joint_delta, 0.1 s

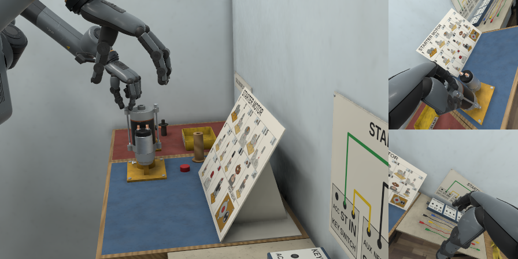R joints 57 79 -17 111 -102 96 -141, 502 -219 1285, 0 0 -100, 100 0 0, 96, tips 17 -13 122, 29 106 123, 6 107 125, -18 107 121. L joints 51 142 -95 130 -20 23 101, 355 421 1063, 1 0 -100, -92 39 -1, 9, tips 17 -28 123, 25 -64 124, 6 -44 75, -13 -40 67. Torso joints 735. Base. Camera 675 -1080 1461, -7 95 -31, 100 6 -5

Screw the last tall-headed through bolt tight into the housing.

R501499499500500500500500 L502498499497500507494495t500496500i500503500m500500500r500500500 B500500500
